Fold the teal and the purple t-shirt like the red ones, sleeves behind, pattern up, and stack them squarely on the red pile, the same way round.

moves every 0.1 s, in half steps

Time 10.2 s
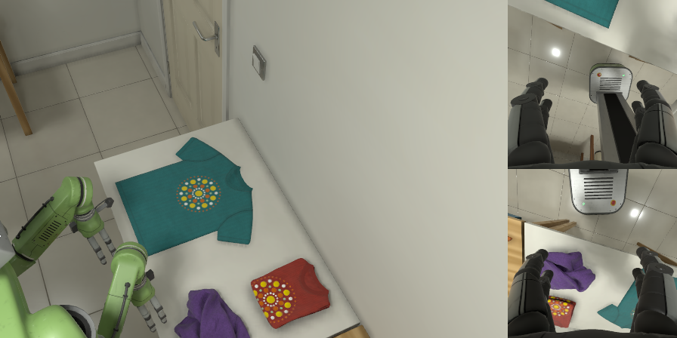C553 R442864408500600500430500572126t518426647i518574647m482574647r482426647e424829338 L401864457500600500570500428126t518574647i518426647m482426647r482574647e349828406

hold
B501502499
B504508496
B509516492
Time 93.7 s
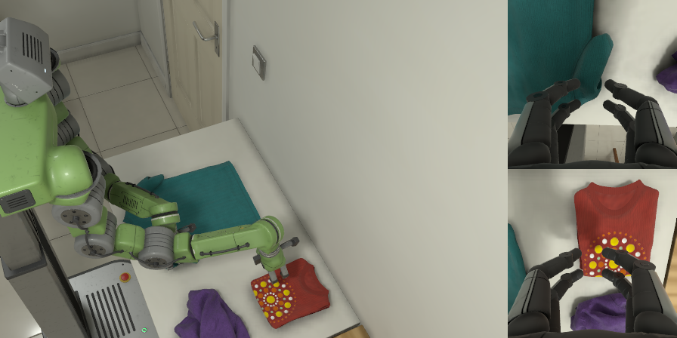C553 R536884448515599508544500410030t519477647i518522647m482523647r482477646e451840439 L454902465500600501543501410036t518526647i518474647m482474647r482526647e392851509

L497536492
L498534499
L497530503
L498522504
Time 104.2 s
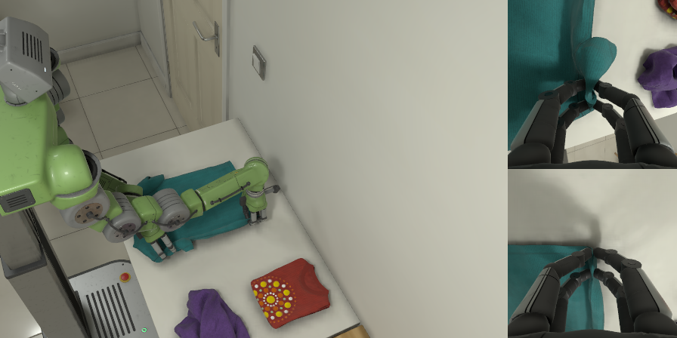C553 R520907510502600496543496410000t519494647i518509648m482507647r482491647e456836468 L451902472542588477540459418001t518505647i518488646m482490646r482506647e362858530

R493482510493500497500 L490484517
R492484512493500497500 L489484519
R491486516495500497500 L488486521
R490486517495500497500 L487486523
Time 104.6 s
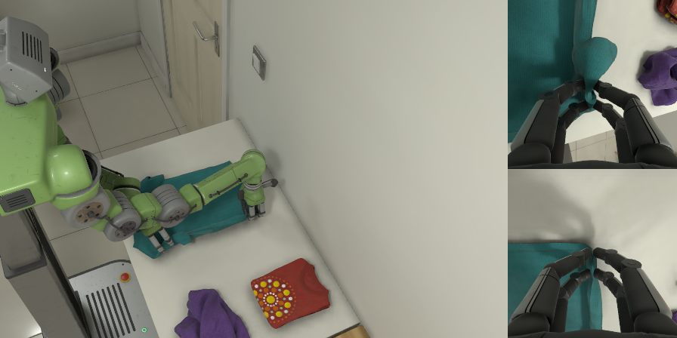C553 R519904512504600491543490410000t519494647i518509648m482507647r482491647e455835471 L449899476542588477540459418001t518505647i518488646m482490646r482506647e359857532

R491488516495500497500 L487488523
R491490516495500497500 L487490523
R491496516496500498500 L486494525
R491498516497500497500 L487498523
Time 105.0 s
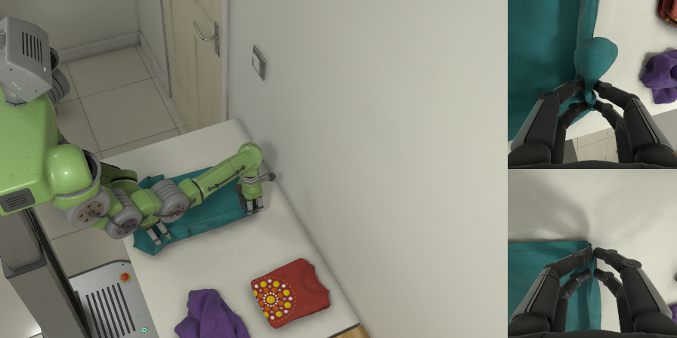C553 R517902516505599488543487411000t519494647i518509648m482507647r482491647e455833474 L446897481542588477540459418001t518505647i518488646m482490646r482506647e355856534

R489500515497500497500 L487504523502500501500
R489502515496500498500 L485506522504500502500
R491506516 L485510524504500502500
R491506516498500499500 L487512523504500502500
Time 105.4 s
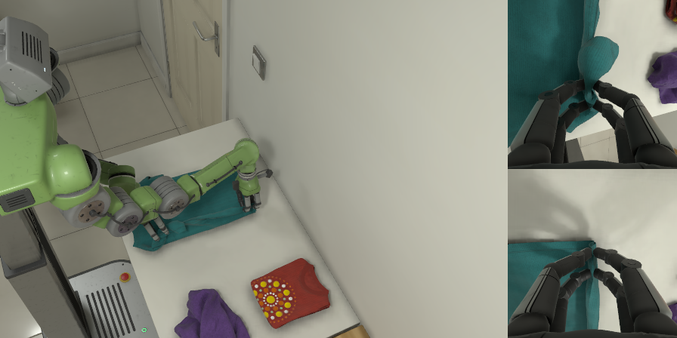C553 R516903519507599485543484411000t519494647i518509648m482507647r482491647e455832477 L443898486541589478540461417001t518505647i518488646m482490646r482506647e351856535

R492506512 L490512522
R493508510 L489512519
R493510510 L487514518
R493508510 L489516515
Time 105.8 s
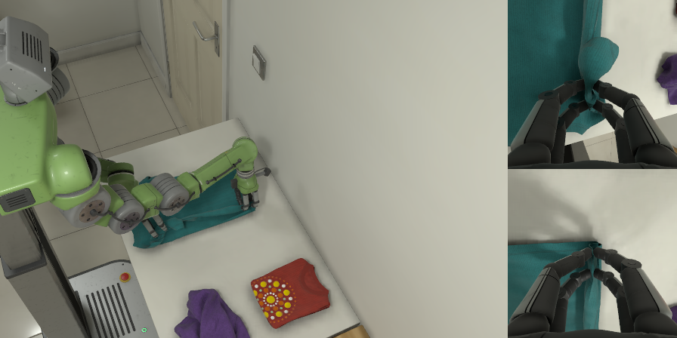C553 R515905522507599485543483411000t519494647i518509648m482507647r482491647e455832479 L441901491540589479540462417001t518505647i518488646m482490646r482506647e347855536

R495510506 L491516514
R496510505 L495516511
R497508503 L495514506
R497504501 L496510505
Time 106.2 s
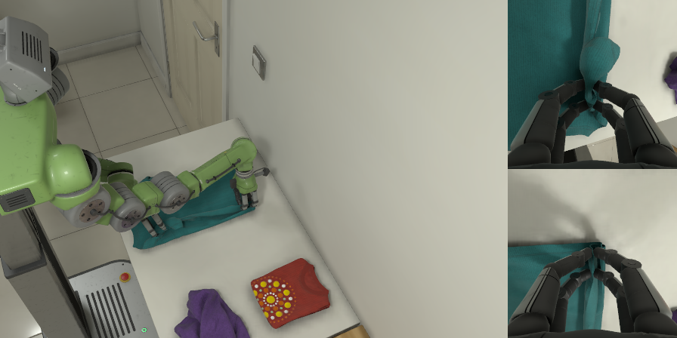C553 R514907523507599485543483411000t519494647i518509648m482507647r482491647e455831480 L440905493540589479540462417001t518505647i518488646m482490646r482506647e344854536

R498502499 L497506503
R498502499 L497504501
hold
hold
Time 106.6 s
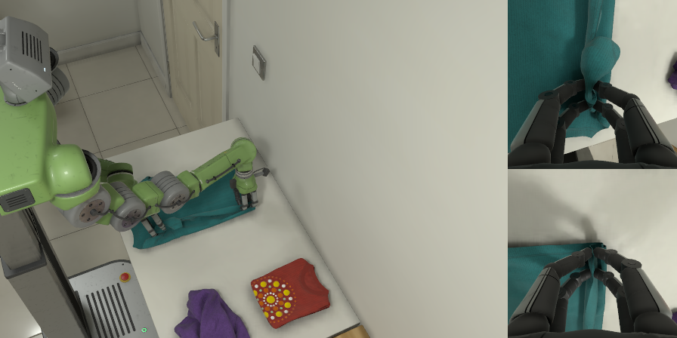C553 R514908524507599485543483411000t519494647i518509648m482507647r482491647e455831480 L440906494540589479540462417001t518505647i518488646m482490646r482506647e343854536

R498500499498500499500
hold
R499498497
hold
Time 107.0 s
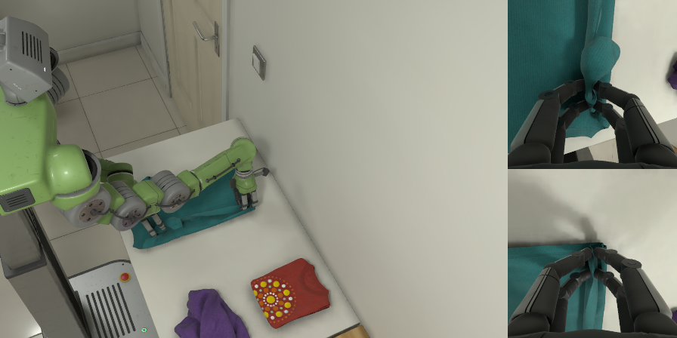C553 R514908524507598484543482411000t519494647i518509648m482507647r482491647e455831480 L440906494540589479540462417001t518505647i518488646m482490646r482506647e343854536

hold
Rt500530480i500456467m500459469r500540471 Lt500470480i500541473m500540472r500459469
Rt500519488i500468480m500472481r500528482 Lt500482488i500529483m500528483r500472481
Rt500498497i500494494m500497495r500504495 Lt500503497i500506496m500504496r500498495
Rt500485499i500512498m500514499r500487499 Lt500517500i500490500m500488500r500515499
Rt500483500i500516499m500517500r500484500 Lt500518500i500487501m500485501r500517500
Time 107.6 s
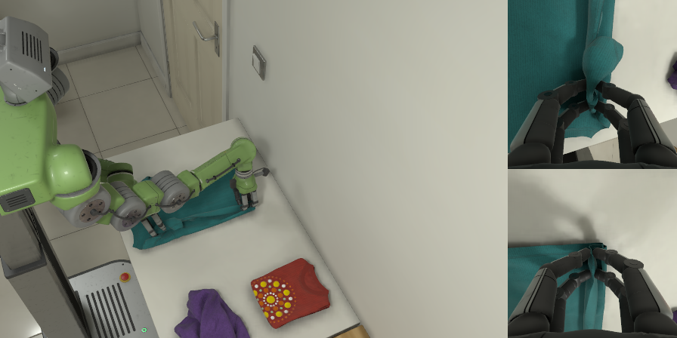C553 R514908524507598484543482411004t519489645i518509645m482510645r482489645e455831480 L440906494540589479540462417007t518511646i518489645m482490645r482510645e343854536

Rt500485501i500518501m500517501r500484502 Lt500516501i500485502m500484502r500517501
Rt500495501i500508501m500508501r500493501 Lt500505500i500494501m500493501r500507500
Ri500502500m500501500r500499500 Lm500498500r500501500
Rt500502500i500499500r500501500 Lt500498500i500501500m500501500
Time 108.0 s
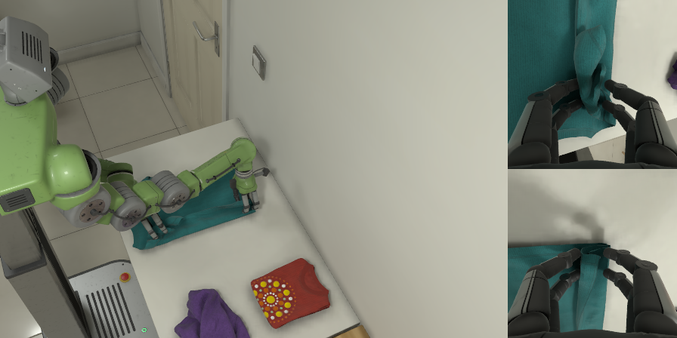C553 R514908524507598484543482411033t519476647i518524646m482525646r482476646e455831480 L440906494540589479540462417033t518525646i518476647m482476647r482524646e343854536

Ri500498500m500498500r500502500
Rt500506498i500492498m500492498r500508498 Lt500499500
Rt500509497i500487496m500487496r500514496
Ri500489497m500489497r500511497 L498500499502500501500
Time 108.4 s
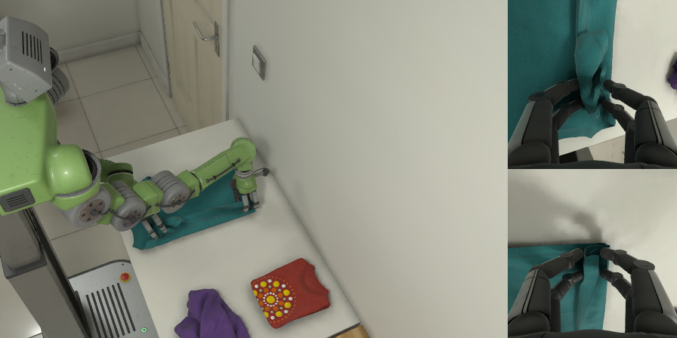C553 R514908524507598484543482411020t519482645i518517645m482517645r482483645e455831480 L440906494540589479540462417031t518523646i518477647m482477647r482523646e343854536

R498498499502500501500t500503499i500496499m500496499r500504499 L498500499504500502500
R498498499505500503500t500500501i500501501m500501501r500499501 L500498500505502504500
R498498499507500503500t500499502i500503502m500503502r500497502 L500500500507502508500
R498500499509500504500t500498502i500503502m500503502r500497502 L499500502509502509500
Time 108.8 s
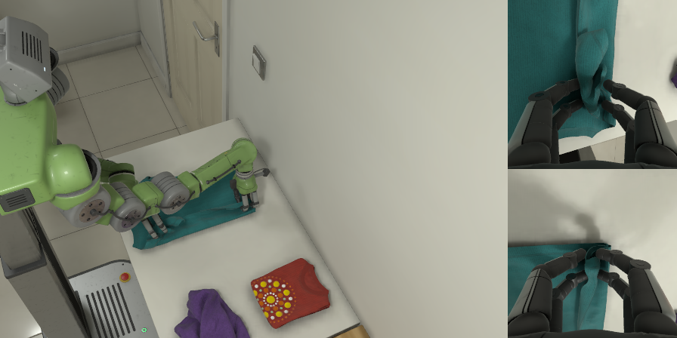C553 R513908524506599487543486411014t519484645i518514644m482514644r482486644e455832479 L440906494537591482541466415031t518523646i518477647m482477647r482523646e346855535

R497498501511500505500t500499501 L497500501511502510500
R497498503511500505500 L497498501510502511500
R497498503509500504500m500501501 L497500503508500510500
R497500503507500503500i500501501 L496500505508500510500
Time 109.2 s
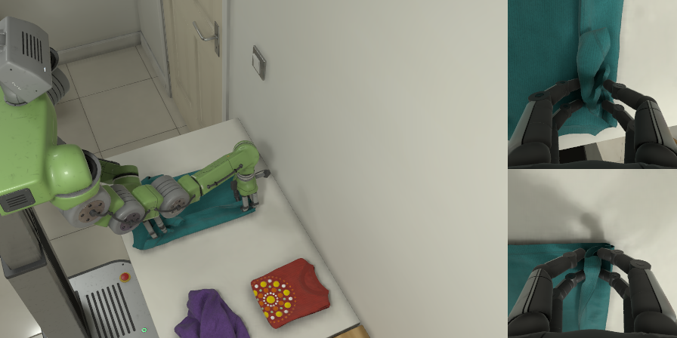C553 R513908525502600494543494410016t519483646i518515645m482516646r482485646e455833477 L439906495531594488542475413031t518523646i518477647m482477647r482523646e350855534

R496500505507500503500r500499501 L496500505509502509500
R495500506507500503500m500501500 L497500505509502509500
R495498506505500503500 L497500507507500510500
R495498506504500502500 L494498508507500510500
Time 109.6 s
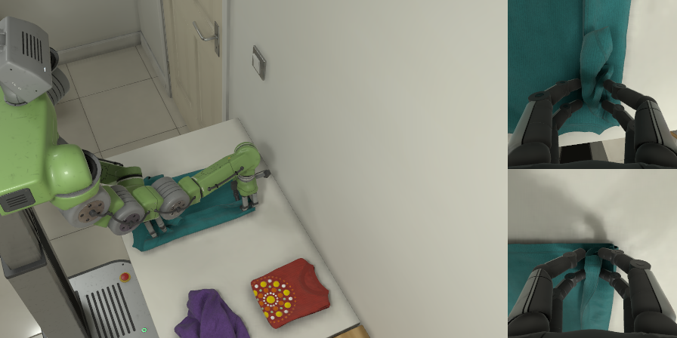C553 R512908526500600499543499410018t519483646i518516646m482517646r482484647e455834476 L439906497524597493543483411031t518523646i518477647m482477647r482523646e354856532

R494498508504500502500 L494500508507500508500
R494498508 L494500508506500507500
R493498510504500500500 L494500508506500507500
R492500512 L493500510506500507500
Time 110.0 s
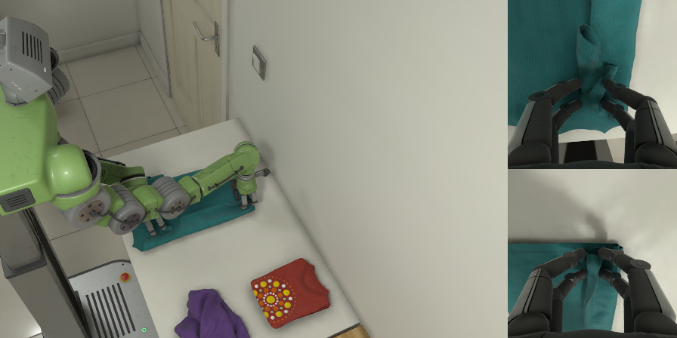C553 R511908528499600501543501410018t519483646i518516646m482517646r482483647e455834477 L437906499518598497544489411031t518523646i518477647m482477647r482523646e356856531

R490500511502500501500t500494500i500507500m500506500r500494500 L494500513506502507500
R492498512 L493500515504500506500
R491498514502500501500i500505500 L491500516504500506500
R491500516r500497500 L490500517506500507500
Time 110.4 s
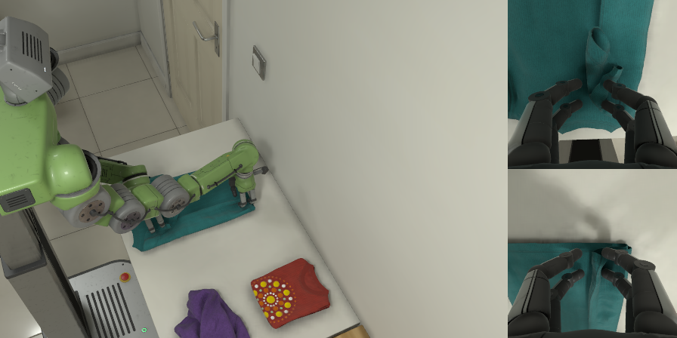C553 R510908531499600502543502410029t519478646i518522646m482522646r482478647e455833478 L436907502514599500543494410031t518523646i518477647m482477647r482523646e356855530

R488500516502500501500 L490500517504500506500
R488498516t500500501 L490500517504500506500
R490498517 L489500519
R490498517 L490500517503500503500
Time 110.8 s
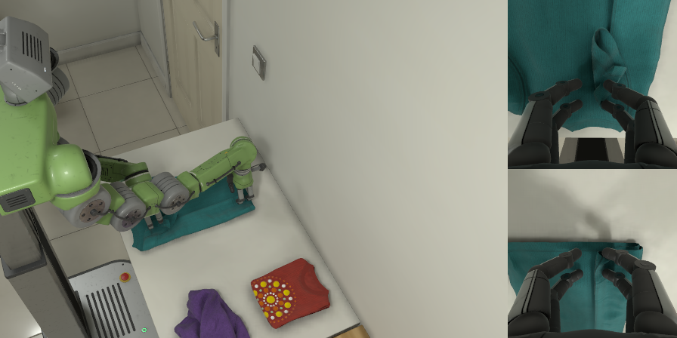C553 R508908535499600503543503410030t519477647i518523646m482523646r482477647e455832480 L434907506510599503543498410031t518523646i518477647m482477647r482523646e356855530

R491498514 L491500514503500503500
R494498508 L494500508
hold
R497498501
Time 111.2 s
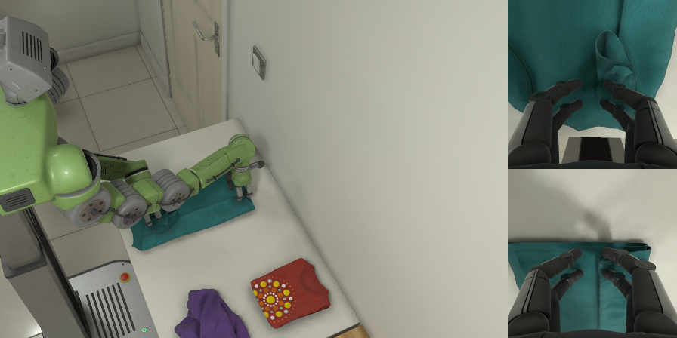C553 R507908537498600503543503410030t519477647i518523646m482523646r482477647e455831482 L433907509508600504543500410031t518523646i518477647m482477647r482523646e355855530

R498498499
hold
hold
hold
R499498497
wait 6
R499498497 Le503508497
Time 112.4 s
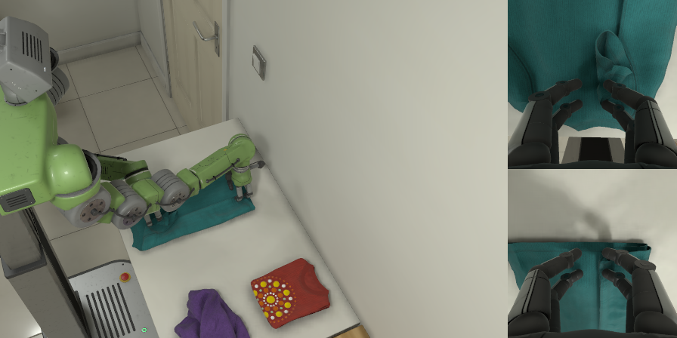C553 R507908537498600503543503410030t519477647i518523646m482523646r482477647e455831482 L433907508508600504543500410031t518523646i518477647m482477647r482523646e355855530

L499496502
R498494499 L497492501
R497484503498500499500 L496484505
R494476504496500498500 L494474508
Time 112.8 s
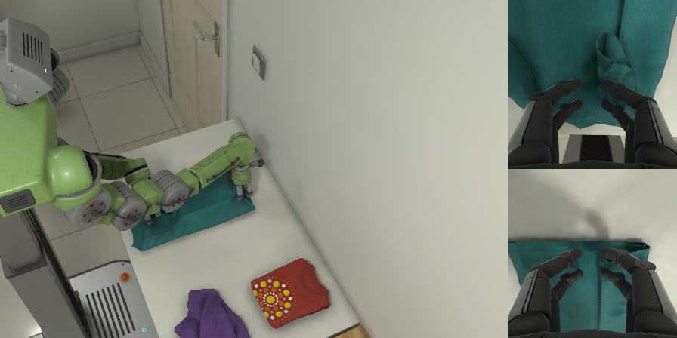C553 R507906538499600502543502410030t519477647i518523646m482523646r482477647e454832482 L432905509508600504543500410031t518523646i518477647m482477647r482523646e355855530

R495470502496500498500 L491466514
R497464501496500498500 L489462519
R498458495499500497500 L486460531
R496452480500500496500 L486454544
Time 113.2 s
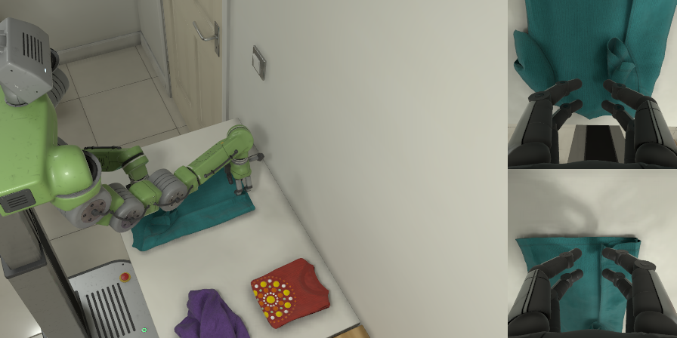C553 R506899538501600501543500410030t519477647i518523646m482523646r482477647e453831482 L430896515508600503543500410031t518523646i518477647m482477647r482523646e353853530

R493452464502500496500 L487454558503500499500
R490450449503500495500 L488454569503500497500
R487454437503500493500 L491458577503500497500
R486458430503500493500 L495464583504500495500
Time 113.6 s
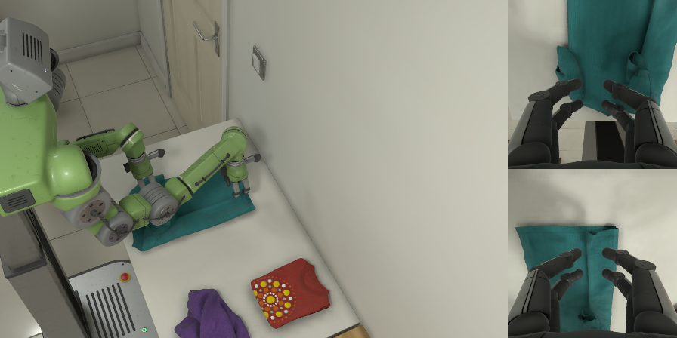C553 R504888527506600503543501410029t519477647i518523646m482523646r482477647e447836473 L428887530511599504543499410031t518523646i518477647m482477647r482523646e349849526

R489466429 L496474584
R490474431499500497500 L500484581503500497500
R491480434 L503492580503500497500
R491486434 L506498578
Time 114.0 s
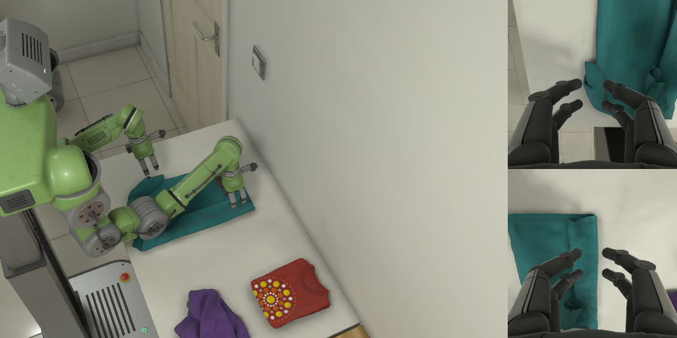C553 R502883513508600504543500410029t519477647i518523646m482523646r482477647e441840463 L429884548513599505543499410031t518523646i518477647m482477647r482523646e351848521

R491488434 L510500578503500497500
R491490434 L513500577
R492490432500500500500 L517498578
R492490432 L521498578503498499500
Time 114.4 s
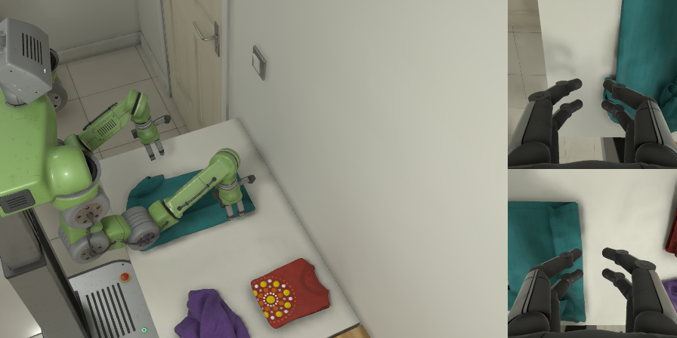C553 R501881499508600505543501410029t519477647i518523646m482523646r482477647e436841455 L432884564514599506543499410031t518523646i518477647m482477647r482523646e360848521

R492490430 L526498578503500497500
R491492428 L528498579
R491494428 L530498578
R491496430 L533498577
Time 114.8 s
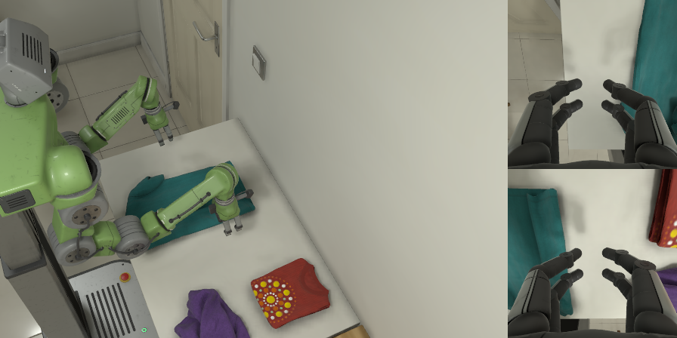C553 R499879484508600505543501410029t519477647i518523646m482523646r482477647e430842448 L438884581515599507543500410031t518523646i518477647m482477647r482523646e372848529

R493496435 L534498571
R494496442 L531498563
R494498451e483488484 L526498549e522498523
R494500460e484486488 L520498538e528504530
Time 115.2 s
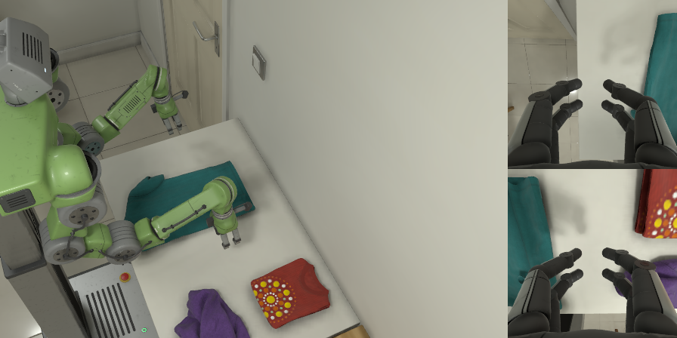C553 R498879473508600504543501410029t519477647i518523646m482523646r482477647e425841443 L445884593515599507543500410031t518523646i518477647m482477647r482523646e381847538

R495500469 L515498529501498498500e522506523
R496500480 L509498519e513502515
R498498490 L505498509
hold
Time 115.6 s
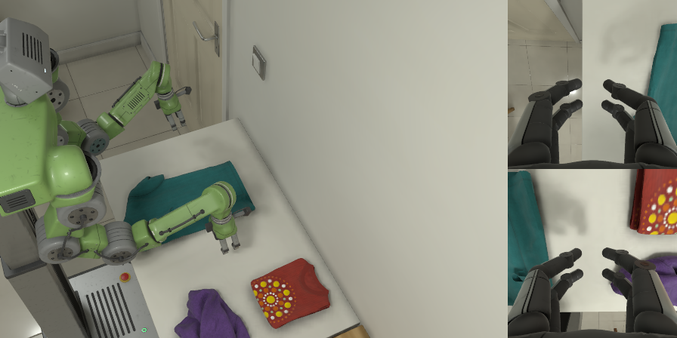C553 R498879469508600504543500410029t519477647i518523646m482523646r482477647e423840441 L447884597515599507544500410031t518523646i518477647m482477647r482523646e385847542

hold
hold
R495498502t500494500i500506500m500505500r500495500 L498498499
R489498506499500502500t500489500i500511500m500511500r500489500
R477500511501500503500t500485500i500516500m500515500r500485500
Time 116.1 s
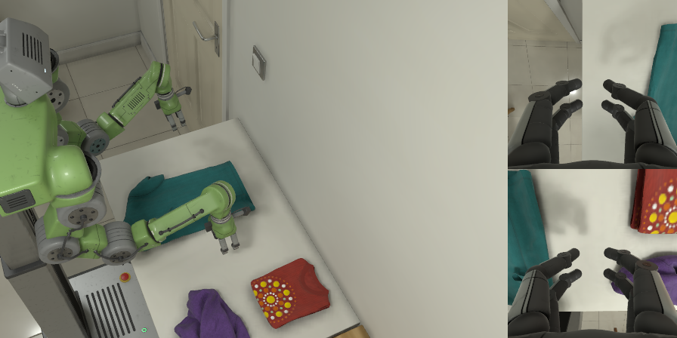C553 R497879470507600504543500410040t519472647i518527647m482527646r482472647e423840442 L447884597515599507544500410031t518523646i518477647m482477647r482523646e385847542

R467502518502500505500t500485500i500516500m500515500r500485500
R456504524502500505500i500511500m500511500e478492496 Le500502500
R449504529502500505500r500494500
R440508534504500506500
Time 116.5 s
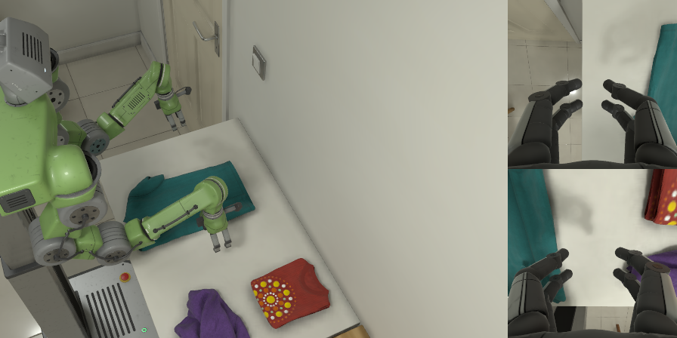C553 R488880475504600505543503410069t519457647i518542647m482542646r482458647e419839441 L447884597515599507544500410031t518523646i518477647m482477647r482523646e385847542

R436512539505500509500
R436516539505500509500
R437520537505500509500
R439520536507500508500
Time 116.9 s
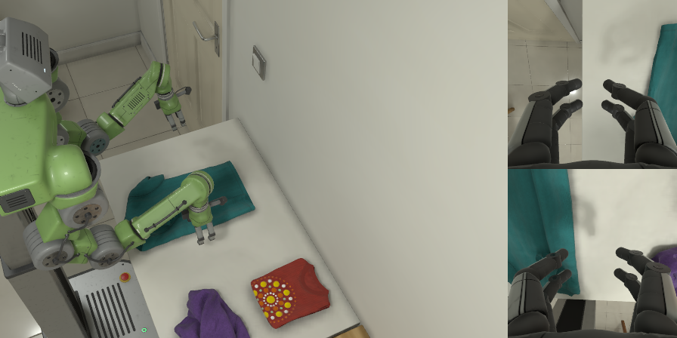C553 R475883483499600508543508410070t519457647i518543647m482543646r482457647e413841438 L447884597515599507544500410031t518523646i518477647m482477647r482523646e385847542

R440522534507500508500
R440524534508500506500
R440524534508498506500
R442524535510500507500
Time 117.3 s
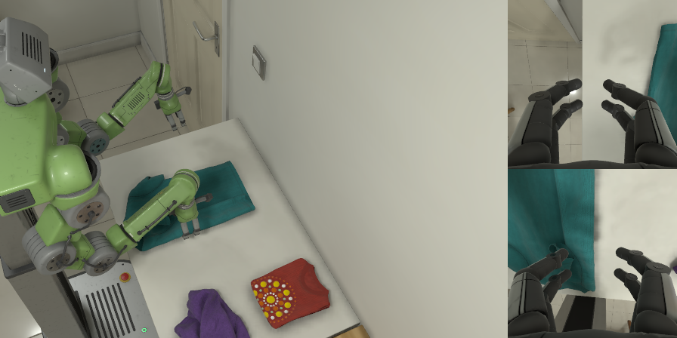C553 R462888491494599513543514411070t519457647i518543647m482543646r482457647e409844435 L447884597515599507544500410031t518523646i518477647m482477647r482523646e385847542

R442528535511500505500
R440532534511500505500
R441538532513500506500
R451540530511500505500
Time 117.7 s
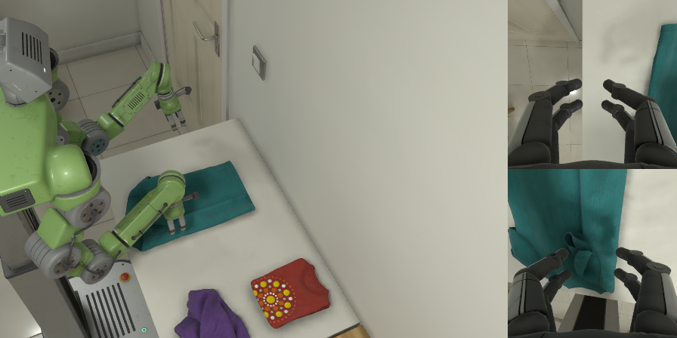C553 R450895499491598520542522412070t519457647i518543647m482543646r482457647e405848431 L447884597515599507544500410031t518523646i518477647m482477647r482523646e385847542

R465542523507500503500
R482538516
R491534509
R497526503502500501500
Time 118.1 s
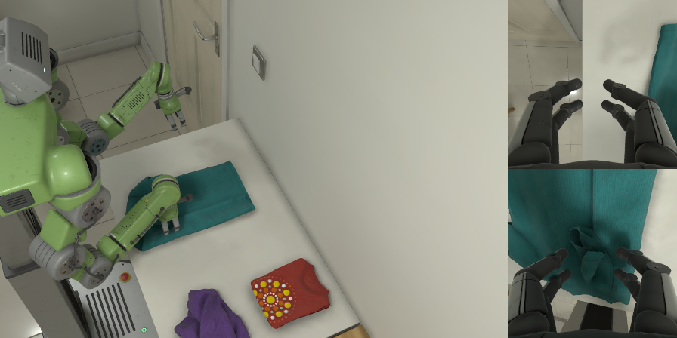C553 R445903503489597523542525413070t519457647i518543647m482543646r482457647e404851429 L447884597515599507544500410031t518523646i518477647m482477647r482523646e385847542

R498518499
hold
hold
R498498499
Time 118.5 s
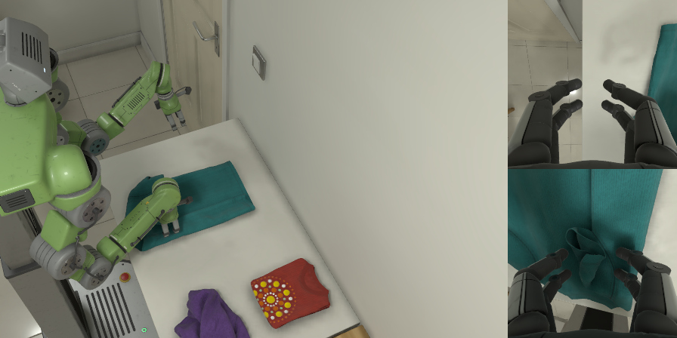C553 R445906503489597523542526413070t519457647i518543647m482543646r482457647e404851429 L447884597516599507544500410031t518523646i518477647m482477647r482523646e385847542

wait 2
R499500502
R496500505
R493498510
R491498516
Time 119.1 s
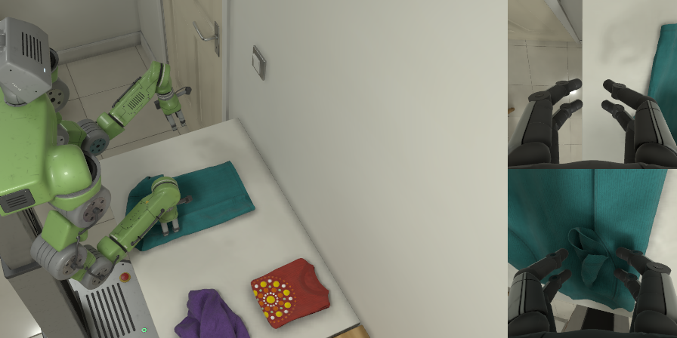C553 R444906505489597523542526413070t519457647i518543647m482543646r482457647e405852429 L447884597515599507544500410031t518523646i518477647m482477647r482523646e385847542

R488500521
R486500525
R486498526
R486500526
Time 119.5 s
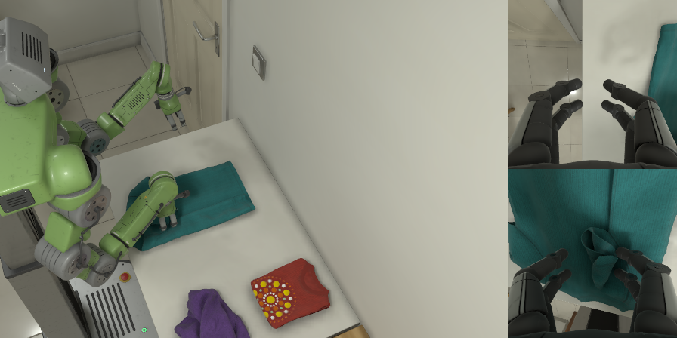C553 R442906510489597523542526413070t519457647i518543647m482543646r482457647e407852431 L447884597515599507544500410031t518523646i518477647m482477647r482523646e385847542

R486500526
R486500526
R484500526
R484498526
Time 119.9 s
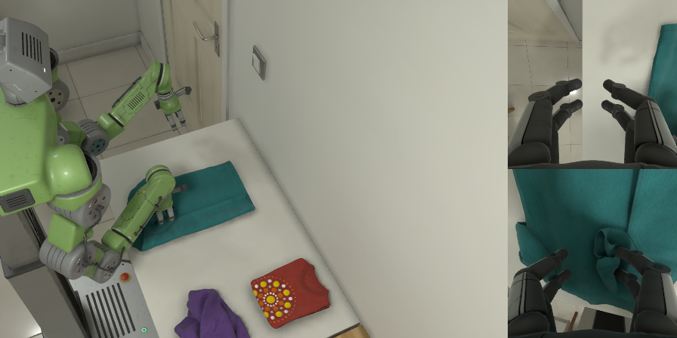C553 R439906516489597523542526413070t519457647i518543647m482543646r482457647e409853434 L447884597515599507544500410031t518523646i518477647m482477647r482523646e385847542

R486498526
R485500528
R482500529
R484500530
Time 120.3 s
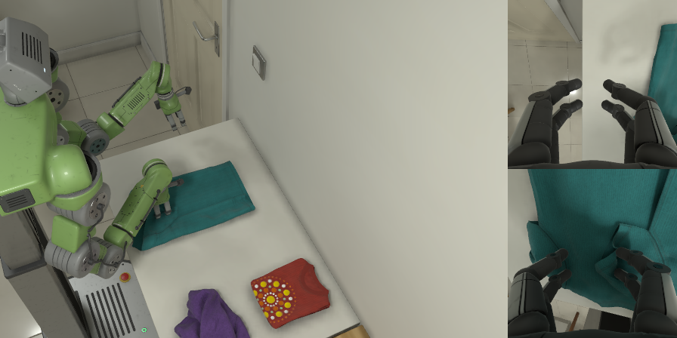C553 R436906522489597523542526413070t519457647i518543647m482543646r482457647e411853438 L447884597515599507544500410031t518523646i518477647m482477647r482523646e385847542

R484500526
R484500526
R483500523
R485500522
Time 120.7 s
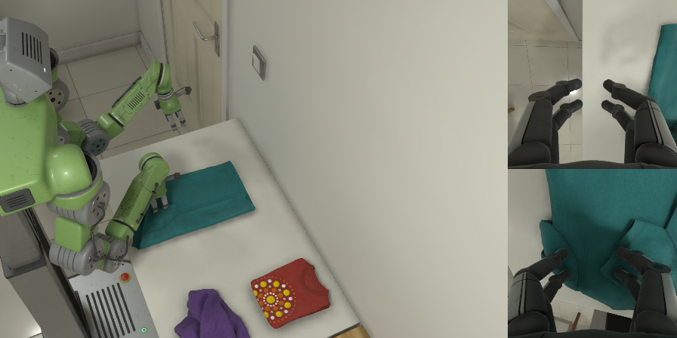C553 R433906528489597523542526413070t519457647i518543647m482543646r482457647e412853442 L447884597515599507544500410031t518523646i518477647m482477647r482523646e385847542

R487496518500500500500
R488492516498500499500
R486486516495500497500
R486478516491500496500
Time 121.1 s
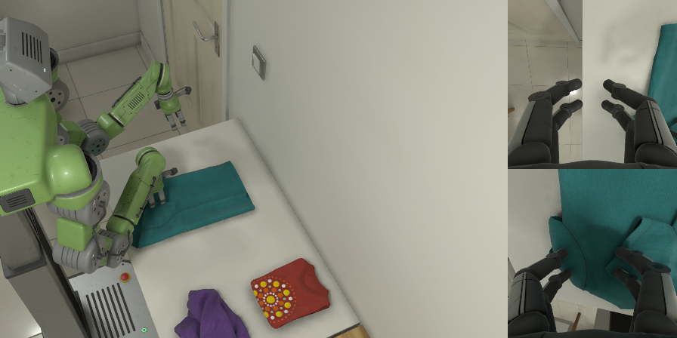C553 R430905532490597521542523412070t519457647i518543647m482543646r482457647e413853446 L447884597515599507544500410031t518523646i518477647m482477647r482523646e385847542

R487472514490500493500
R488468512487500494500
R490470508487500494500
R491474505487500494500
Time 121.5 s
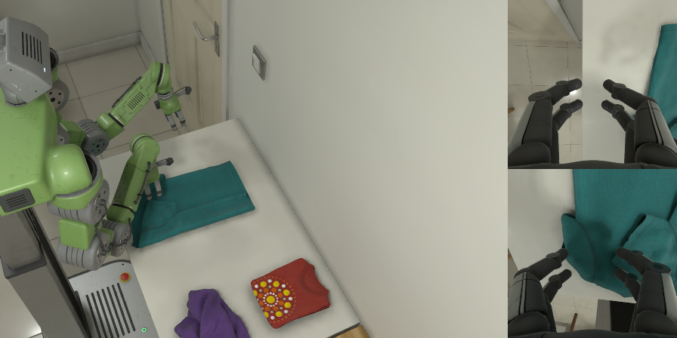C553 R428899535494599513543514411070t519457647i518543647m482543646r482457647e414850453 L447884597515599507544500410031t518523646i518477647m482477647r482523646e385847542

R493482501491500496500
R496488500495500497500
R498492499
hold
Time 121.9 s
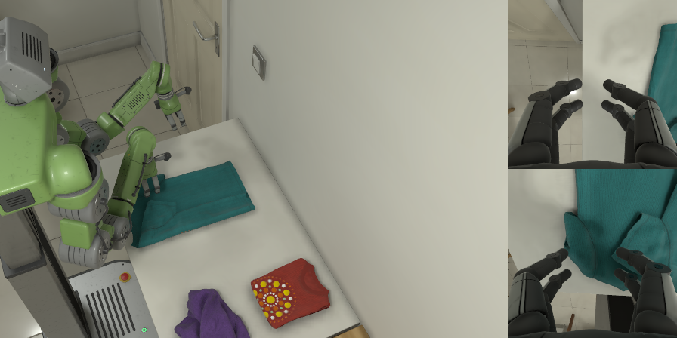C553 R427896535496600508543509410070t519457647i518543647m482543646r482457647e414848456 L447884597516599507544500410031t518523646i518477647m482477647r482523646e385847542

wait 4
R499500497
hold
hold
R501500498
hold
